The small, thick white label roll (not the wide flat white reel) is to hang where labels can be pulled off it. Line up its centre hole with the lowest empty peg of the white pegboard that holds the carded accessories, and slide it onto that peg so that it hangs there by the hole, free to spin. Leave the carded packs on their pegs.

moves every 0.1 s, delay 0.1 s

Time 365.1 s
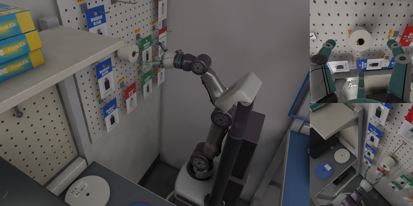C537 R494599462414510549483586453115t500436623i556532623m444532623e570642420

hold
R500500501
hold
hold
hold
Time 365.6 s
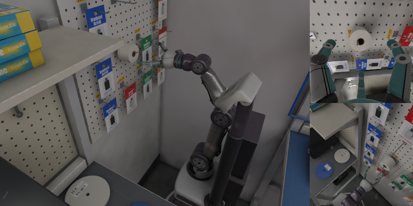C537 R494599462414510549483586452115t500436623i556532623m444532623e569642420

hold
hold
hold
hold
hold
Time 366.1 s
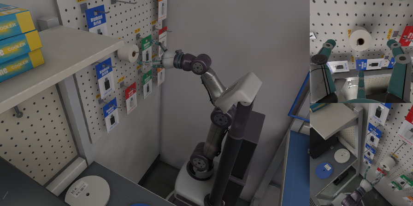C537 R494599462414510549483586453115t500436623i556532623m444532623e569642420

done
